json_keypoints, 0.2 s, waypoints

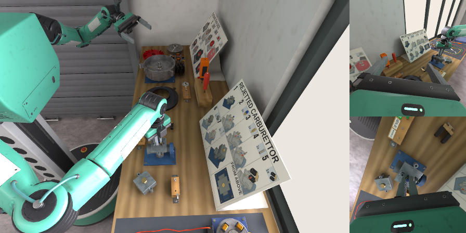R 596 -108 130, 0 0 -100, 68 73 0, 8. L 474 350 361, 80 -55 -23, -59 -77 -22, 110. Base. Camera 694 -529 764, -4 66 -75, 100 6 0
{"right": {"points": [596.3, -107.6, 249.8, 586.8, -118.0, 129.8, 605.8, -97.4, 129.8]}, "left": {"points": [378.1, 415.6, 388.2, 435.9, 299.4, 345.9, 513.0, 399.8, 375.1]}, "base": [0.0, 0.0, 0.000]}

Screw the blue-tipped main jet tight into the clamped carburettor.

{"right": {"points": [596.6, -107.6, 250.0, 584.5, -111.2, 129.9, 609.2, -103.7, 130.0]}, "left": {"points": [378.2, 415.7, 387.9, 436.0, 299.5, 345.7, 513.1, 400.0, 375.0]}, "base": [0.1, 0.1, 0.000]}
